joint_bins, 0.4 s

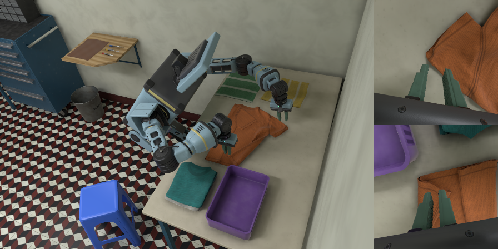R joints 143 50 -91 111 -81 95 -28, 508 -235 882, 9 0 -100, -100 1 -9, 11. L joints 136 14 -93 56 -89 86 -48, 704 117 848, 18 -1 -98, -98 1 -18, 25. Torso joints 243. Base. Camera 909 -1165 2118, -39 59 -70, 89 43 -13

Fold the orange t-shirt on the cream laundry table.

132 136 125 146 131 125 138 32 133 152 131 174 132 136 150 58 128 128 128 128
